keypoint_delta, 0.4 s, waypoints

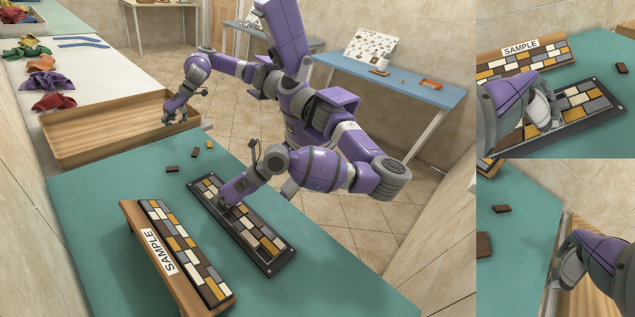R -210 552 845, 0 100 0, -83 0 -55, 15, tips 17 26 106, 17 68 107, 7 44 74, -10 40 66. L 19 569 480, -17 92 35, 76 -11 64, 9, tips 17 -30 107, 18 -62 108, 7 -44 65, -10 -42 58. Base. Camera 605, 7 64 76, 99 -10 0

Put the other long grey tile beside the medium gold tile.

R500500500504500503496500498t500500500i500500500m500500499r500500499 L500507501496501495503500500t500499499i501504498m500500500r500500501 B500500500
